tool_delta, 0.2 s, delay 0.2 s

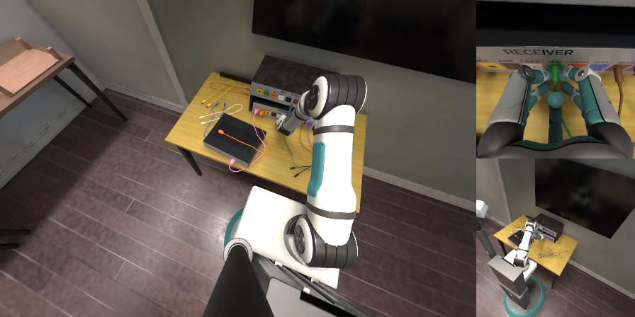R 298 824 641, 24 69 68, 37 58 -72, 24, tips 0 -22 147, 21 -7 146, 11 14 145, 12 -17 93, -17 -6 145. Base. Camera 1637, 0 91 42, 100 0 0

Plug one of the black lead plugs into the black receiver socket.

R501499492500500499499t500500500i500500500m499499501r500500501l501502501 B500500500
